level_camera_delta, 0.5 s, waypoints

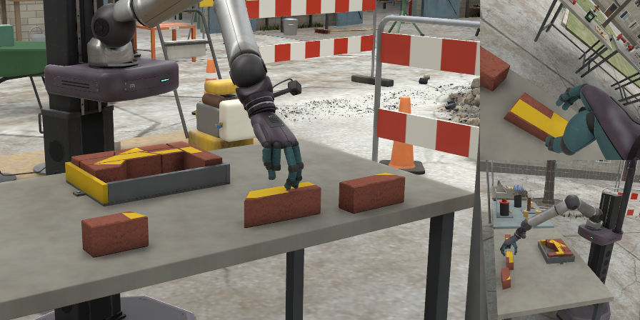R 86 454 1591, 0 100 0, 50 0 -87, 58, tips 15 10 124, 24 83 125, 6 84 125, -10 40 66, -21 39 59. Base. Camera 1340, 0 25 97, 100 0 0

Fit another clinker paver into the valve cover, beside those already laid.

R500524499500500500501t500500500i500500500m500500500r500500500l500500500
